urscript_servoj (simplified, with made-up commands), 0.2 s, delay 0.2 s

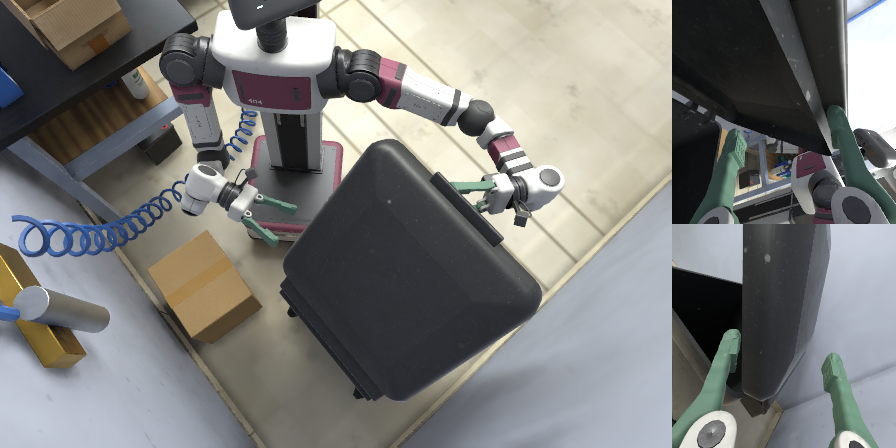R joints 22 -5 115 -121 80 112, 423 54 980, 36 91 -18, 85 -24 47, 100. L joints 14 80 62 -14 96 -7, 394 411 1127, 30 -95 0, -23 -8 97, 100. Torso joints 653. Camera 751 168 2014, -31 1 -95, -8 100 4
right: servoj([0.3805, -0.0907, 2.0033, -2.1176, 1.3951, 1.9507])
right: rq_move(0)
left: servoj([0.2458, 1.3908, 1.0771, -0.2523, 1.6768, -0.1160])
left: rq_move(0)
set_torso([0.653])

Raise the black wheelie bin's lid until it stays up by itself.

right: servoj([0.3963, -0.0906, 1.9645, -2.0994, 1.3758, 1.9453])
left: servoj([0.7178, 1.2627, 0.9821, -0.6187, 1.6801, 0.1461])
